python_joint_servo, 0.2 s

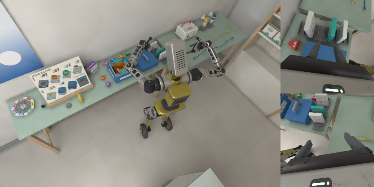R joints -13 75 37 113 -78 78 -22, 411 -371 236, 51 44 -74, 65 -76 0, 107. L joints 73 17 -63 70 -94 66 -28, 581 -30 157, 20 -64 -74, -95 -31 0, 46. Torso joints 436. Base. Camera -578 619 1509, 43 -22 -87, -32 -94 8
right.servo_j([-0.235, 1.316, 0.644, 1.980, -1.364, 1.354, -0.391])
right.gripper.move(0.107)
left.servo_j([1.272, 0.300, -1.106, 1.218, -1.645, 1.146, -0.489])
left.gripper.move(0.046)
torso.move(0.436)
base.move(0.000, 0.000, 0.000)

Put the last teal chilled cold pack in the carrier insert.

left.servo_j([1.301, 0.161, -1.139, 1.106, -1.685, 1.110, -0.450])
